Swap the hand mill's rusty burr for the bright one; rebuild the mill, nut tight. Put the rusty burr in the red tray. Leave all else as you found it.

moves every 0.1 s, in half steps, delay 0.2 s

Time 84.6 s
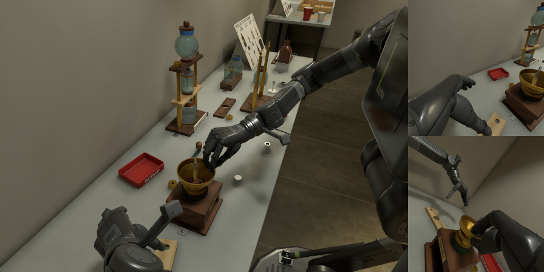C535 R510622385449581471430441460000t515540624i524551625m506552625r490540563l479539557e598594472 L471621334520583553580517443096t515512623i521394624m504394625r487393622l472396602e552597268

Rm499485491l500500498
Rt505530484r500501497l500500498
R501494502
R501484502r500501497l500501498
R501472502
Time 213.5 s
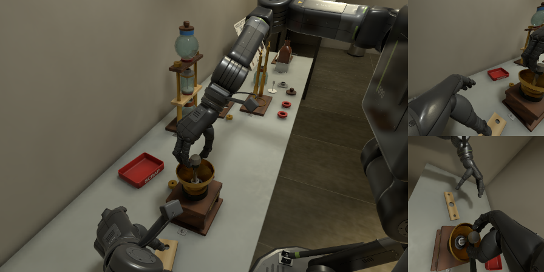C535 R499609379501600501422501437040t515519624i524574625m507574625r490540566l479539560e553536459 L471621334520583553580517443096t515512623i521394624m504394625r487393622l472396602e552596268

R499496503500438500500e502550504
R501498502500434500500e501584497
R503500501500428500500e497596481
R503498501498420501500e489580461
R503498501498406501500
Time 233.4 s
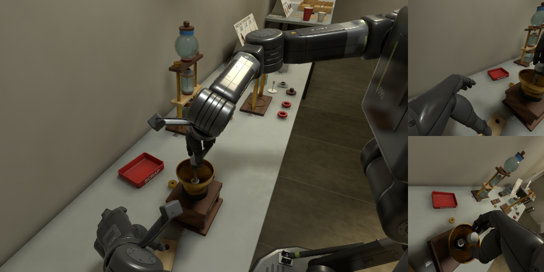C535 R499609379500600500485500599037t510521623i525572625m507573625r490541560l479540554e542553420 L471621334520583553580517443096t515512623i521394624m504394625r487393622l472396602e552597268

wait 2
Rr500500502l500500501
hold
Rr500501501l500501501
Rr500501501
R503498501500480500500l500501501e499488512
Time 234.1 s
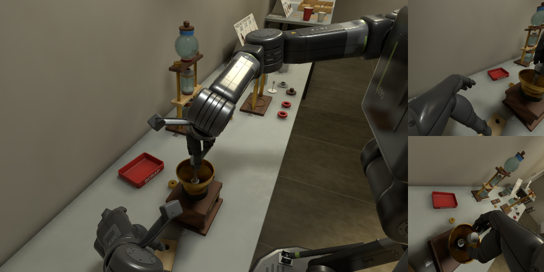C535 R499609379500600500485500599041t514519624i524574625m507575625r490539565l479538558e542553420 L471621334520583553580517443096t515512623i521394624m504394625r487393622l472396602e552597268

R501498502500436500500
R501498502500402500500
R504498503500388500500e511464587
R504496503500408500500
R505496502500450500500
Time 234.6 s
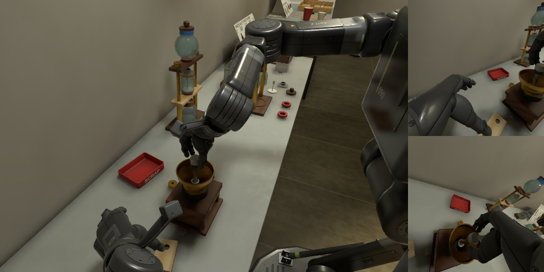C535 R498610379500600500439500579041t514519624i524574625m507575625r490540566l478539559e543549429 L471621334520583553580517443096t515512623i521394624m504394625r487393622l472396602e552597268

hold
R502498499498498501500
R500498500t501505500i500496500m500495500
hold
Rt501505500i500496500
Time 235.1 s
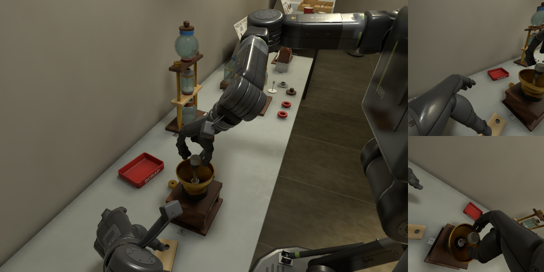C535 R499609378500600500416500555041t514519624i524574625m507575625r490540566l478539559e544545439 L471621333520582553580517443096t515512623i521394624m504394625r487393622l472396602e552597268

Rt500504500i500496500m500495500
Rt500504500
Rt500504500i500497500m500495500
Rt500504500i500497500m500495500
Rt500499500i500497500m500495500
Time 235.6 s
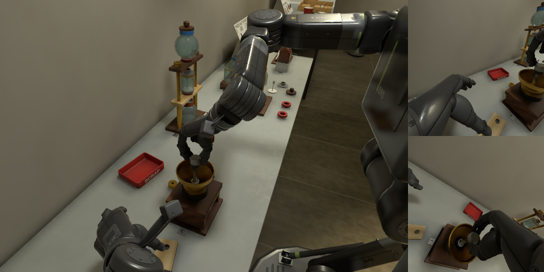C535 R499609379500600500417500555026t515526624i523568625m507567625r490540566l478539559e544545439 L471621334520583553580517443096t515512623i521394624m504394625r487393622l472396602e552596268

Rt500499500i500497501m499500500
Ri500496501m500501500
Ri500498500
Rt501514497i499495498m500493498r500500499l500500499
Rt502524493i498490496m499488495r500500497l501500497
Rt502521494m499489496
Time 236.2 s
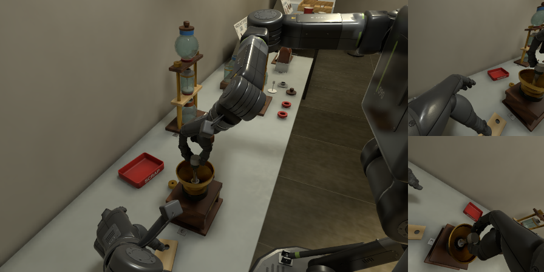C535 R498609379500600500417500555024t515525625i524564626m506565626r490540566l478539559e544545439 L471621334520583553580517443096t515512623i521394624m504394625r487393622l472396602e552596268

Rt503523492i499489496m499488495r500500497l501501497
Rt503526490i498487495m500486494r500500497
Rt504530488i498486495m500485493r500500497l500500498
Rt504533486i497484494m499483492r500500497l500500498
Rt505536483i497482493m499481491r500500497l500500498
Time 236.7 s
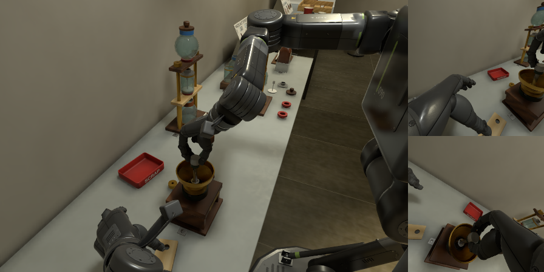C535 R499609379500600500417500555019t515529624i524563625m506563625r490540562l479540555e544545439 L471621334520583553580517443096t515512623i521394624m504394625r487393622l472396602e552596268

Rl500501498
Rr500501498l500501498
Rt505533486i498483494m498482492
Rt503526490i498487496m498486494r499501498l500501498
Rt503527490
Rt504531487i497485494m500484492r499501499
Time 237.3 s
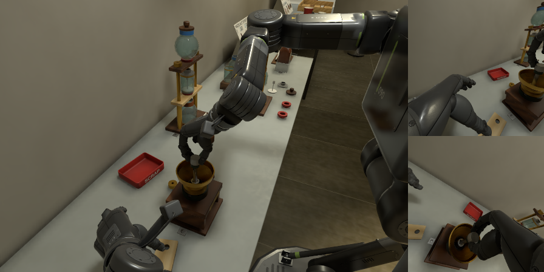C535 R499609379500600500417500555019t515529624i524563625m507563625r491541558l478541552e544545439 L471621334520583553580517443096t515512623i521394624m504394625r487393622l472396602e552596268

R502498504500522500500t505536484i497482493m500481491r500502499
R502498504500566500500e487516446
R501498502500600500500
R504498503502614499500t509536483
R504496503500594500500e495526426
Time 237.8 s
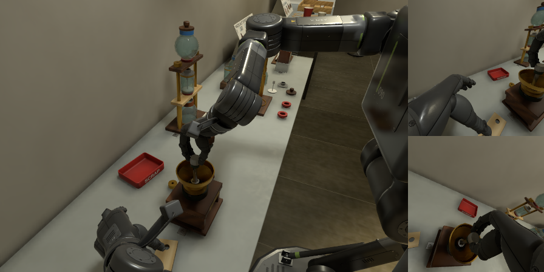C535 R498609378500600500436500577018t510529624i524562625m506563625r490543556l478542550e543547434 L471621334520583553580517443096t515512623i521394624m504394625r487393622l472396602e552597267

R505496502500552500500t517535484i497485494m499481490
hold
R508496503499502498500t521535484m498479489
hold
Rt522536483
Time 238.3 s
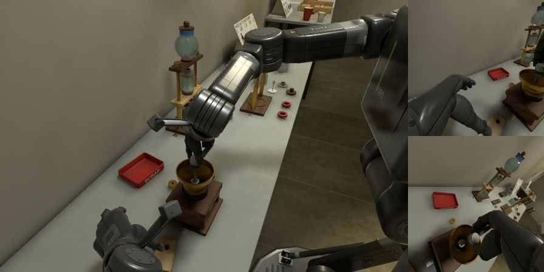C535 R498610379500600500484500599016t504531622i525560624m508564625r490543556l478542550e542552421 L470621334520583553580517443096t515512623i521394624m504394625r487393622l472396602e552596267

Rt513521494i497492497m498488495
Rt501502500i500499500m500499500
Rt499499500i500501500m500501500
Rt500499500i500501500m500501500
Rt500499499i499501499m500502499
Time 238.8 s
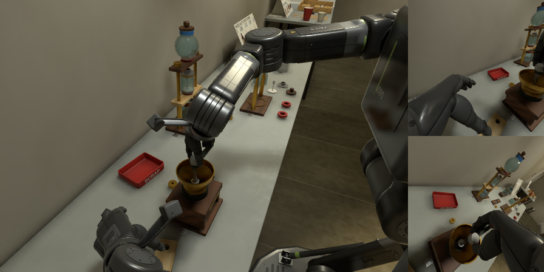C535 R498609379500600500485500599019t504529623i526561625m509565626r490543556l478542550e542552420 L471621334520583553580517443096t515512623i521394624m504394625r487393622l472396602e552597267

Rt500498500i500501500m500502500
Rt504492500i500508500m500507500r500499502l500500502
Rt507489501i499515500m499511500r500498506l500499503
Rt508491501i498513500m498508500r500499505l501498506
Rt506496501i498506500r500499503l500499503
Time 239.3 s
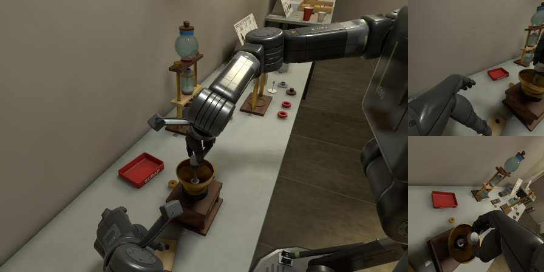C535 R499609379501600500485500599030t506524623i526568625m509570625r490542557l478542551e542552420 L471621334520583553580517443096t515512623i521394624m504394625r487393622l472396602e552597268

Ri499500501r500500502l501498503
Rt502500501r500500502l501498503
Rr500500502
Rt501500500r500500502l500500502
Rr500500502
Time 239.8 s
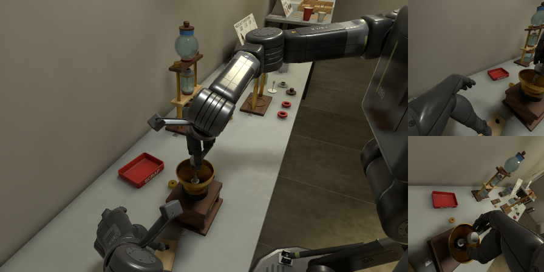C535 R499609379501600500485500599044t514517624i524577626m507576625r490541563l479538557e542552420 L471621334520583553580517443096t515512623i521394624m504394625r487393622l472396602e552597268

Rr500500502l500501501
hold
R501488502r500499501
R501468502e495472498
R503454501e494458497
R503452501e496454502
R503462501e497464499
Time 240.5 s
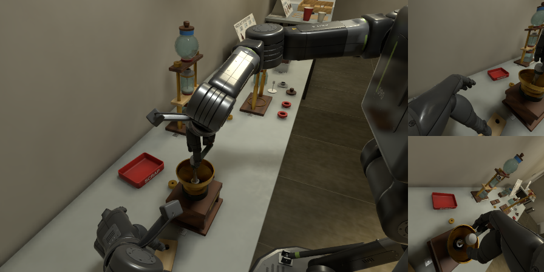C535 R498605379500600500485500599044t515517624i524576626m507576625r490540566l479539559e542550421 L471621334520583553580517443096t515512623i521394624m504394625r487393622l472396602e552597267

R504480503e498482496
hold
hold
hold
hold
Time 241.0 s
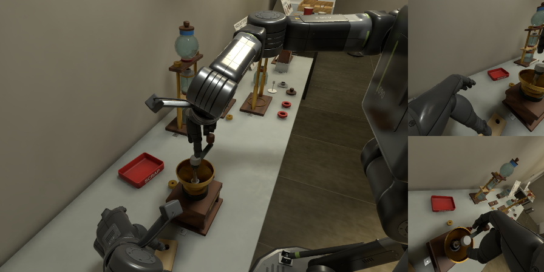C535 R499599379501600500485500599044t515517624i524576626m507576625r490540566l479539559e541543421 L471621334520583553580517443096t515512623i521394624m504394625r487393622l472396602e552596268

hold
Rt500497501i499504501m499497499
Rt500489501i497513501m498483489
Rt500479501i495522500m499470470
Rt500476498i494523497m500473461
Rt501482497i495515496m501488467
Rm501499481
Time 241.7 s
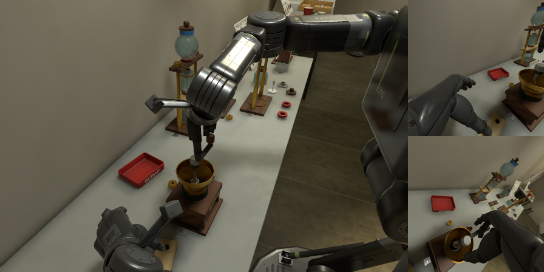C535 R499599379501600500485500599057t514501626i520595627m505551604r490540566l479539559e541543421 L471621334520583553580517443096t515512623i521394624m504394625r487393622l472396602e552596268

Rm501499490
Ri499501500
hold
Rm500500499
hold
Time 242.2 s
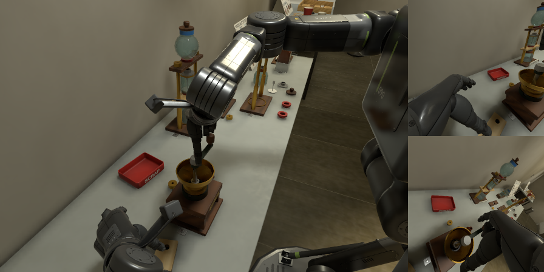C535 R499599379501600500485500599072t515488623i515606623m506543575r490540566l479539559e541543421 L471621334520583553580517443096t515512623i521394624m504394625r487393622l472396602e552596268

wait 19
R514490518497492504500t500505501i500495501
R526484534495480507500t500507502i500492502
R536480547492472511500t500509501i500491501e513464586
R540482551490470512500t500509500i500493500e520446591
R542488555491470509500t500510500i500495500e527454590
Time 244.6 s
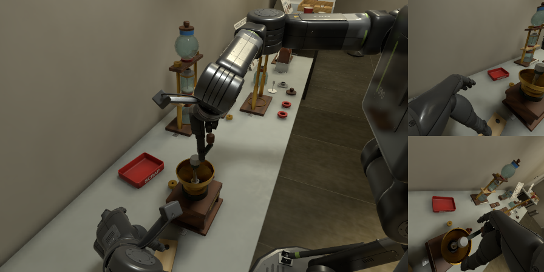C535 R501598382498600498478501598065t516492624i515601625m506544574r490540566l479539559e542542428 L471621333520582553580517443096t515512623i521394624m504394625r487393622l472396602e552596268

R539496554491468509500t499505500i500493500e534478591
R532500553492466511500t500506500i500494500e540488590
R529508552490468512500t500507500i500493500
R528518553489468510500t500510500i500494500
R525528552491468509500t500506500i500494500
